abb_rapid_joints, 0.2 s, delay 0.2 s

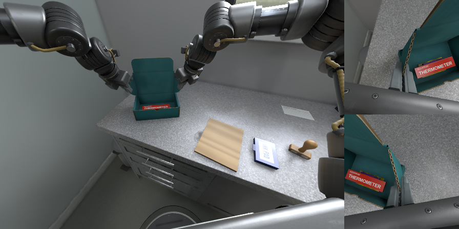R joints 126 23 -115 100 -55 9 -39, 620 -123 133, 43 22 -87, 49 -87 2, 2. L joints 125 23 -114 99 -56 8 -41, 622 124 133, 43 -23 -87, -49 -87 -2, 2. Torso joints 634. Base. Head -8 44. Camera 131 -12 424, 71 -10 -70, -14 -99 0
T_ROB_R: MoveAbsJ [126.4,22.9,-115.0,99.7,-55.2,8.6,-39.0], vmax, fine, tool0;
T_ROB_R: g_MoveTo 2.2;
T_ROB_L: MoveAbsJ [125.4,23.4,-113.6,99.0,-56.3,8.4,-40.5], vmax, fine, tool0;
T_ROB_L: g_MoveTo 2.1;
Set_torso [634.3];
Set_base [0.0,0.0,0.0];
Set_head [-8.1,44.1];

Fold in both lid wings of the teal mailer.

T_ROB_R: MoveAbsJ [127.6,11.4,-114.2,99.0,-66.4,3.5,-2.6], vmax, fine, tool0;
T_ROB_L: MoveAbsJ [126.2,12.2,-112.0,98.6,-68.4,2.3,-4.2], vmax, fine, tool0;
T_ROB_L: g_MoveTo 0.0;
Set_base [-0.1,0.0,0.0];
